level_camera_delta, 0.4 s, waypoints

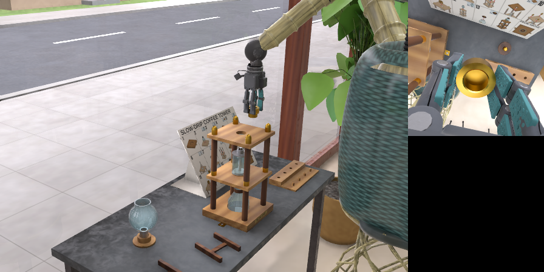R 207 563 1783, 1 100 0, 59 -1 81, 47. Base. Camera 919, 0 36 93, 100 -1 0

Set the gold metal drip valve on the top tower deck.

R462442357500500500491 B500500500
